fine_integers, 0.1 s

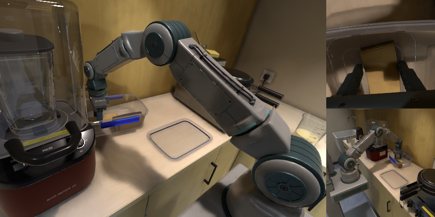R 695 136 27, 0 0 -100, 98 -18 1, 61. Camera 60 392 504, 60 -62 -51, -64 -75 16
69498,13639,2690,24133,20022,24,6065

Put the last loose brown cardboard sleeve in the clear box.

69498,13636,2150,24127,20018,42,5798
